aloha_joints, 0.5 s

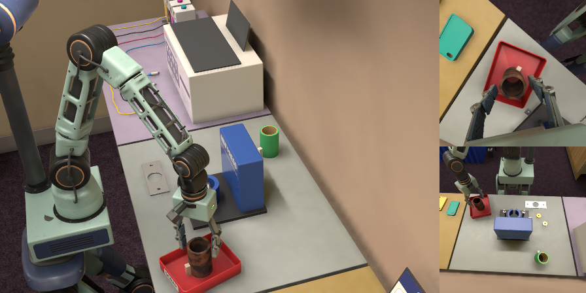R joints 5 15 -38 126 13 43 -104, 312 -235 95, -1 0 -100, -79 61 0, 81. Torso joints 332. Base. Camera 110 -1371 1279, 19 78 -60, 96 -27 -5
[0.088, 0.261, -0.665, 2.198, 0.222, 0.753, -1.816, 0.59, 0.332, 0.000, 0.000, 0.000]

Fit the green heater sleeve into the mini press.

[0.040, 0.183, -0.683, 2.174, 0.143, 0.836, -1.737, 0.59, 0.332, 0.000, 0.000, 0.000]
